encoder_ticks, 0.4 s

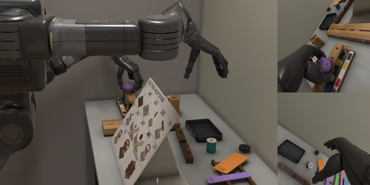R joints 91 15 -89 84 54 -79 72, 571 2 267, 0 0 -100, 100 0 0, 96, tips 15 -12 123, 21 106 124, 4 106 125, -13 107 122, -28 104 102. L joints 0 34 20 106 59 -85 -38, 390 391 103, 0 0 -100, -83 56 0, 48, tips 15 -17 124, 24 -79 125, 6 -80 125, -10 -40 66, -21 -39 59. Torso joints 314. Base. Camera 119 -1138 638, 19 92 -34, 98 -20 0
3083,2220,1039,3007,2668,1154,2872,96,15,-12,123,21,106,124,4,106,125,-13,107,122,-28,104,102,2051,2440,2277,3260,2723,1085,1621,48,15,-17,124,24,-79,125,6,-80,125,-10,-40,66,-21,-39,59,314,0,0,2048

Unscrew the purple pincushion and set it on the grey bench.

3081,2220,1038,3006,2667,1156,2872,96,15,-12,123,21,106,124,4,106,125,-13,107,122,-28,104,102,2029,2294,2288,3400,2356,1088,2012,30,17,-38,121,22,-67,124,6,-66,123,-10,-40,60,-20,-40,56,316,0,0,2048
